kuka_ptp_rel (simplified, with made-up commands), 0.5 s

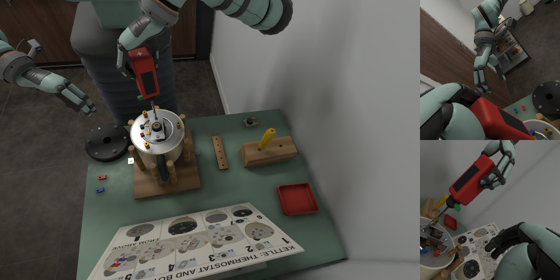R joints 38 58 -48 128 57 -42 34, 405 -71 307, 24 35 -91, 52 74 42, 47, tips 13 9 104, 18 69 105, 3 69 105. L joints 52 47 -33 125 108 -98 35, 371 78 380, 0 0 -100, -35 94 0, 36, tips 10 -14 104, 17 -62 105, 3 -63 105. Torso joints 382. Base. Camera 740 130 693, -47 17 -87, 19 98 8

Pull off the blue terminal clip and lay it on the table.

R: GRIP(46.9)
L: PTP_REL {A1 -0.07, A2 0.00, A3 -0.07, A4 0.18, A5 -0.13, A6 0.05, A7 0.12}
L: GRIP(21.2)
